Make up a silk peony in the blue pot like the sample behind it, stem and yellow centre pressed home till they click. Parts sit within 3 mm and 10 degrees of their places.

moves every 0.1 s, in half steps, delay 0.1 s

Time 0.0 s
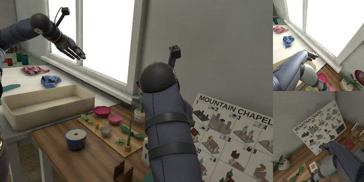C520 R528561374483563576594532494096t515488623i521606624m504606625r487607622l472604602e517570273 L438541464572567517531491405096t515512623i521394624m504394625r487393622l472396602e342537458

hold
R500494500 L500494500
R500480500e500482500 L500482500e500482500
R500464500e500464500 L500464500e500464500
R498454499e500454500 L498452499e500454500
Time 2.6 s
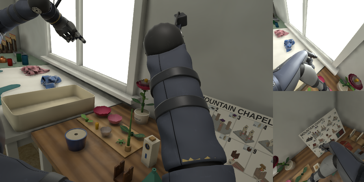C520 R528544374483563576594532494096t515488623i521606624m504606625r487607622l472604602e517553273 L438523464572567517531491405072t515512623i515394624m506456574r490460567l479461561e342520458

Ri496500500m500453485r500462496l502480507
Ri495500500m501446465r502438470l505448498
Rm502461454r503449450l507439471
Ri498500500m502485466r503477453l505462452
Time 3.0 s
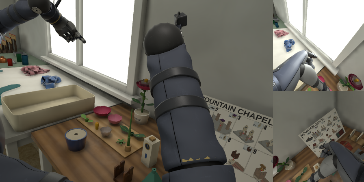C520 R528544374483563576594532494079t515488623i517606624m504559608r487563614l474577609e517553273 L438523464572567517531491405072t515512623i515394624m506456574r490460566l478461560e342520458

Rl502489465
Rr500500492l500501484
Rl501500497
Rl500500498
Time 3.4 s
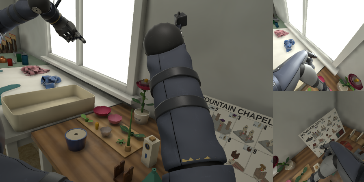C520 R528544374483563576594532494072t515488623i515605624m506544575r490540567l479539562e517553273 L438523464572567517531491405072t515512623i515394624m506456574r490460566l478461560e342520458

L503502497497500497500
L508506491492502494500
L513510484485504490500
L518512478477506487500
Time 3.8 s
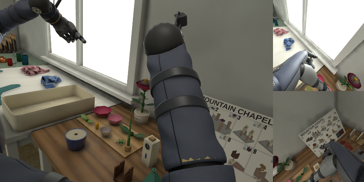C520 R528544374483563576594532494072t515488623i515606624m506544574r490540567l478539560e517553273 L439524463574566515530488405072t515512623i515394624m506456574r490460566l478461560e342520458

L523514472471508482500e494510498
L526516464463508478500e493510497
L528514456456506475500e494518501
L531512448448506472500e499522502
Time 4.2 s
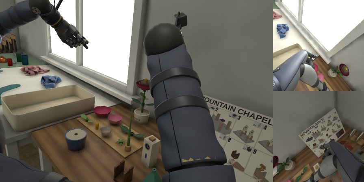C520 R528544374483563576594532494072t515488623i515606624m506544574r490540567l478539560e517553273 L445527456582557497522464410072t515512623i515394624m506456574r490460566l478461560e341522457

L535508441440508470500e494524501
L533498434430506469500e496526502
L530488427420504469500e497530503
L530476424411504467500e502534504
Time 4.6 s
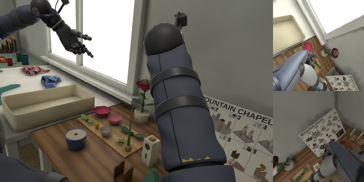C520 R528544374483563576594532494072t515488623i515606624m506544574r490540567l478539560e517553273 L452527442592529474506424435072t515512623i515394624m506456574r490460566l478461560e340527458

L528462427401502470500
L523450433393502473500
Re500502500 L519438441387504478500e511538506
Re500504500 L516426454379504485500e515534507
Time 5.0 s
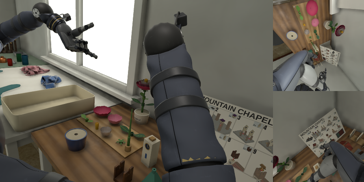C520 R528544374483563576594532494072t515488623i515606624m506544574r490540567l478539560e517553273 L458519428594490467487401493072t515512623i515394624m506456574r490460566l478461560e341533458

L514420470374506488500e520538511
L513418487368508492500e524540512
L514420508366512498500e531538512
L516426525366514501500e536536513
